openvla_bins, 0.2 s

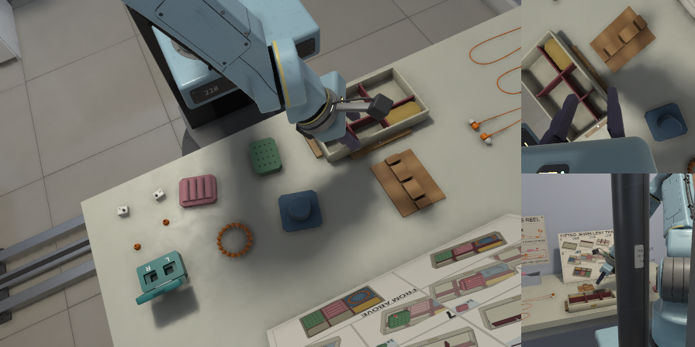R 148 -53 635, 66 38 65, -10 90 -43, 45. Base. Camera 1419, -13 -44 -89

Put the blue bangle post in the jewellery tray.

97 148 124 135 144 162 159 128 128 128
